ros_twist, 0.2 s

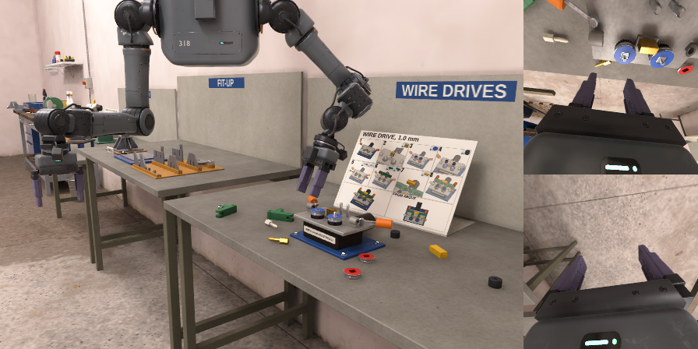R 407 -367 137, 4 1 -100, 65 -76 2, 94. L 355 310 148, 21 -35 -91, 85 53 0, 50. Base. Camera 1516 224 442, -98 -4 -21, -3 100 -1

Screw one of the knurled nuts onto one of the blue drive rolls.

right_twist: {linear: {x: 0.000, y: 0.000, z: 0.000}, angular: {x: 0.00, y: 0.00, z: 0.00}}
right_gripper: {position: 0.094}
left_twist: {linear: {x: -0.004, y: 0.052, z: 0.001}, angular: {x: 0.26, y: -0.03, z: 0.09}}
left_gripper: {position: 0.053}
cmd_vel: {linear: {x: 0.000, y: 0.000}, angular: {z: 0.00}}
